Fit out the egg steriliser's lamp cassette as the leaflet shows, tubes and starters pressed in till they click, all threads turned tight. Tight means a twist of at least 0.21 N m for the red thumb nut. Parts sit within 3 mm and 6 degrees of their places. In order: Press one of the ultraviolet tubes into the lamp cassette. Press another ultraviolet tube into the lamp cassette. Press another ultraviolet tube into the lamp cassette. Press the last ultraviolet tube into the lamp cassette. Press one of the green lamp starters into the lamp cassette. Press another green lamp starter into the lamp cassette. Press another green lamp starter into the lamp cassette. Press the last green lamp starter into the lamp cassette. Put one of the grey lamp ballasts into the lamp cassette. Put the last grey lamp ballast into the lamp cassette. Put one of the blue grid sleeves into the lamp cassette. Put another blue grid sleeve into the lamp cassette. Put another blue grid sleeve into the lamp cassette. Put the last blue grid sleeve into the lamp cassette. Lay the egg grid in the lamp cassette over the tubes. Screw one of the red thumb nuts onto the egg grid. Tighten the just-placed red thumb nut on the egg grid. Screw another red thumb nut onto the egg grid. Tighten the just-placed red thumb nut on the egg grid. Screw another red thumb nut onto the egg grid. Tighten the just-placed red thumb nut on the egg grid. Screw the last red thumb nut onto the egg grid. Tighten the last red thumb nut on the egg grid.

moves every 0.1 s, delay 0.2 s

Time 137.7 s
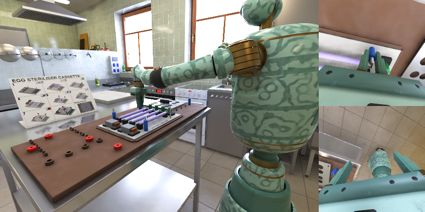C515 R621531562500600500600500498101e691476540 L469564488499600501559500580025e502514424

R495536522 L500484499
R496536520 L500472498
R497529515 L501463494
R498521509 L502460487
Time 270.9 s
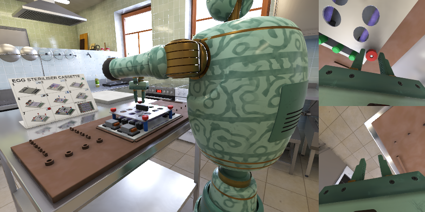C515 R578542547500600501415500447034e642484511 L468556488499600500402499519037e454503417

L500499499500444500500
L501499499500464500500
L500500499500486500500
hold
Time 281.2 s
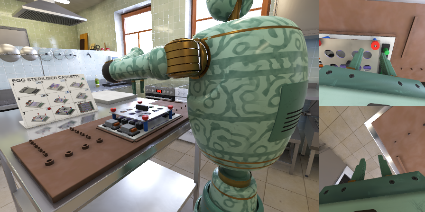C515 R578542547500600500415500447034e642484511 L467540483499600501573500568044e453505415

L496495488
hold
hold
hold
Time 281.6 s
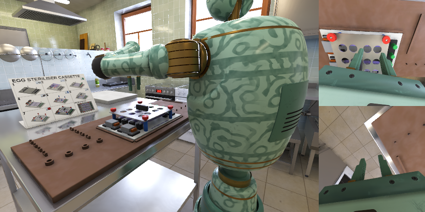C515 R578542547500600501415500447034e642484511 L464534474499600501573500568044e448501407

L500499499
hold
hold
hold
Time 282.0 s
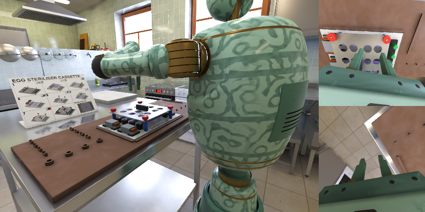C515 R578542547500600501415500447034e642484511 L464534474500600501573500568044e448500407

hold
hold
hold
hold
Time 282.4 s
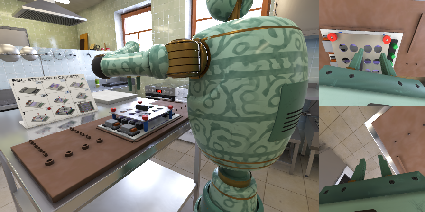C515 R578542547500600501415500447034e642484511 L464534474499600501573500568044e448500407

done
